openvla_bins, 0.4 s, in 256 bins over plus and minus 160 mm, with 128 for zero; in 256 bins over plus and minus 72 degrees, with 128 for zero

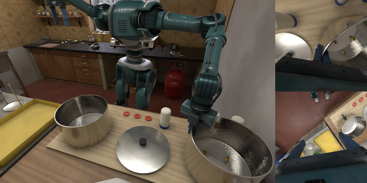R -394 -358 708, 2 84 53, 74 34 -57, 110. L 215 157 538, 1 84 55, 74 36 -56, 3. Base. Camera 542, -2 -85 -53

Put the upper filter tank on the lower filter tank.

128 128 128 128 128 128 255 98 85 112 128 128 128 0 128 128 128
